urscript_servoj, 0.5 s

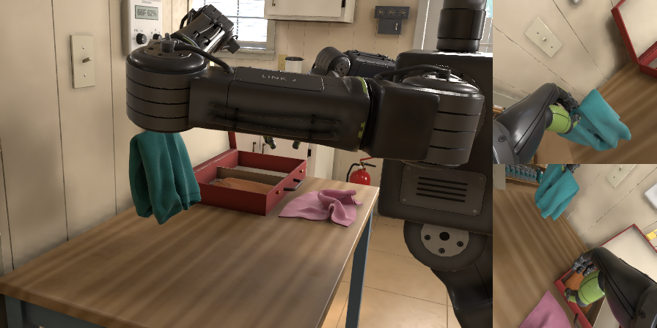R joints 74 85 -66 138 77 -64 31, 369 -260 200, 0 0 -100, 91 42 0, 40, tips 15 20 124, 21 74 125, 4 74 125, -13 75 122, -27 76 109. L joints 94 25 -77 102 58 -87 65, 532 30 274, 8 0 -100, -99 16 -7, 0, tips 15 -43 122, 21 -59 125, 4 -56 125, -13 -53 122, -27 -54 109. Torso joints 448. Base. Camera 41 814 461, 35 -89 -27, -92 -38 4
servoj([1.2921, 1.4879, -1.1530, 2.4018, 1.3407, -1.1143, 0.5385]) # right
rq_move(150) # right
set_thumb([0.015, 0.020, 0.124]) # right
set_index([0.021, 0.074, 0.125]) # right
set_middle([0.004, 0.074, 0.125]) # right
set_ring([-0.013, 0.075, 0.122]) # right
set_little([-0.027, 0.076, 0.109]) # right
servoj([1.6440, 0.4369, -1.3510, 1.7723, 1.0179, -1.5209, 1.1315]) # left
rq_move(255) # left
set_thumb([0.015, -0.043, 0.122]) # left
set_index([0.021, -0.059, 0.125]) # left
set_middle([0.004, -0.056, 0.125]) # left
set_ring([-0.013, -0.053, 0.122]) # left
set_little([-0.027, -0.054, 0.109]) # left
set_torso([0.448])
set_base([0.000, 0.000, 0.0000])

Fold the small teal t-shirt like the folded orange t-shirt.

set_ring([-0.013, 0.074, 0.122]) # right
servoj([1.6542, 0.3567, -1.3707, 1.7138, 0.9641, -1.5951, 1.2623]) # left
set_thumb([0.017, -0.055, 0.117]) # left
set_index([0.020, -0.048, 0.121]) # left
set_middle([0.004, -0.053, 0.123]) # left
set_ring([-0.013, -0.054, 0.122]) # left
